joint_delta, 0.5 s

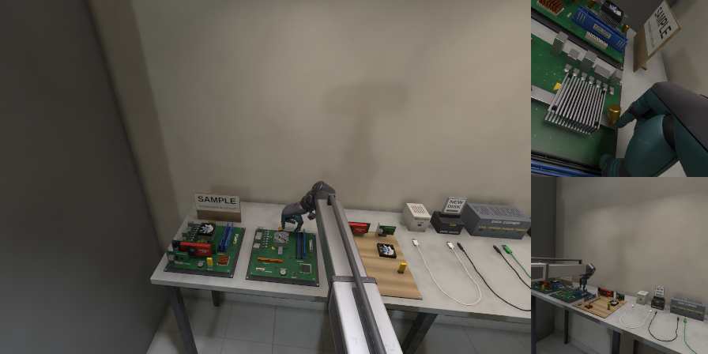R joints 2 87 294 36 -76 -75, 849 81 43, -1 0 -100, 38 92 0, 19, tips 15 23 122, 16 78 123, 7 36 87, -9 31 78, -18 32 70. Torso joints 635. Base. Camera 45 172 782, 85 1 -52, 2 -100 0

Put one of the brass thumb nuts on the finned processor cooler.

R481500506498503511501t500500500i499500499m500500500r500500500l500500500 B500500500
